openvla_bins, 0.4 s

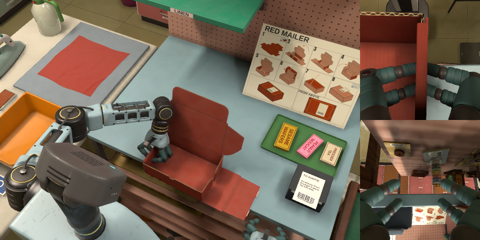R 289 364 1245, 34 -23 91, -92 -30 26, 59, tips 19 -38 120, 19 38 120, -19 38 120, -19 -38 120. L -98 150 1375, -19 85 48, -87 -37 32, 3, tips 19 10 107, 19 -9 107, -19 -9 107, -19 10 108. Base. Camera 2011, -3 -61 -79

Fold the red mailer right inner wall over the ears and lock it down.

105 127 152 127 130 131 136 128 128 128 128 128 128 128 128 128 128 128 128 128 128 128 128 128 128 0 128 128 128 128 128 128 128 128 128 128 128 128 128 128 128
